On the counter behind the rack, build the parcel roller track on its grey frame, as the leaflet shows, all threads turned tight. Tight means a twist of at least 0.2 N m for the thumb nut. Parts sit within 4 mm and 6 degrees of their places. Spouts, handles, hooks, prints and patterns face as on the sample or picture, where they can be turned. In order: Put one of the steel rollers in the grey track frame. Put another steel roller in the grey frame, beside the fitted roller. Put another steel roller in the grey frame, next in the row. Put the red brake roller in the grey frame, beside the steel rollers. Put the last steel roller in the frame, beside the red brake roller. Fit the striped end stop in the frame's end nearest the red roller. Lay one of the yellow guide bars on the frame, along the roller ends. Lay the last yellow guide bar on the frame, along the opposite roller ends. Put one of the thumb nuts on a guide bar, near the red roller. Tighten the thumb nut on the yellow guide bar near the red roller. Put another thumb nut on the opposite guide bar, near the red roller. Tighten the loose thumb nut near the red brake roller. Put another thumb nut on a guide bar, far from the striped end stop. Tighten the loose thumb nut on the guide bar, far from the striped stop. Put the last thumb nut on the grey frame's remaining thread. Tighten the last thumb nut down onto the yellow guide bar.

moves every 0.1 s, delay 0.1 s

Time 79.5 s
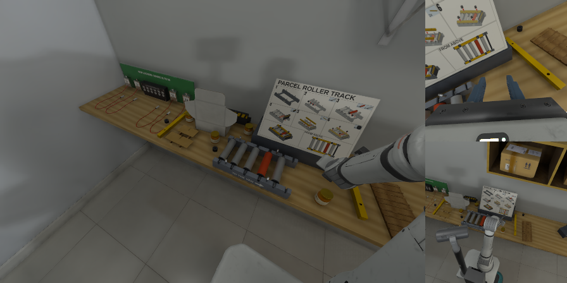C545 R621634346549567556565514425044e565520264 E532545

hold
R500501500
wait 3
B500500502
B500500508
B501500517
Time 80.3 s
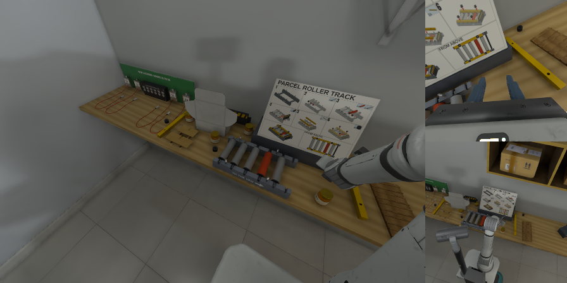C545 R621635346549567556565514425044e565520264 E532545

B502500530
R499500501 B502500542
B503501553
B504501563
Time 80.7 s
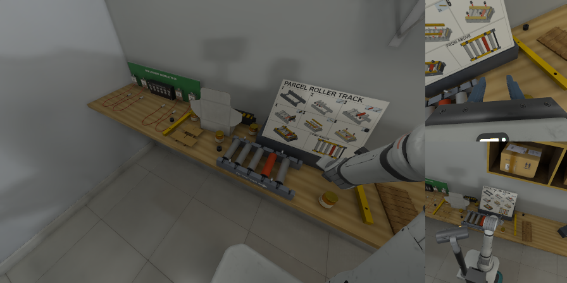C545 R621635346549567556565514425044e565520264 E532545

B504502574
R499500501 B505502583
B505503591
B506504598
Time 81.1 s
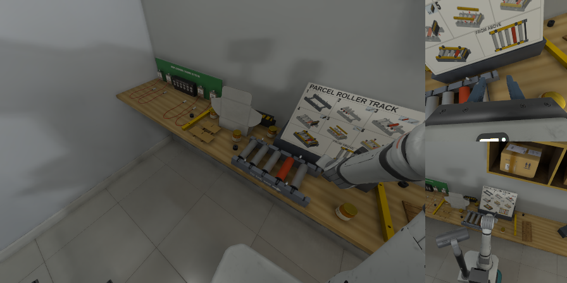C545 R621635346549567556565514425044e565520264 E532545

B506505602
R499500500 B506505607
B506508606
B506509604
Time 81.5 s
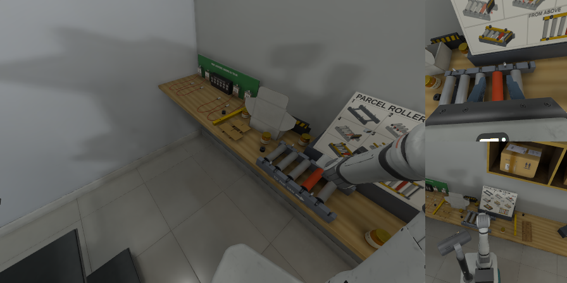C545 R621634346549567556565514425044e564520265 E532545

B504509605
B507513601
B508515594
B506512590
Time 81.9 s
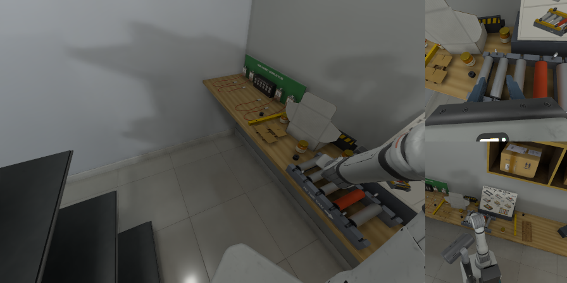C545 R621634346549567556565515425044e564520265 E532545

B507515588
R500499500 B510519575
B507515563
B505514560
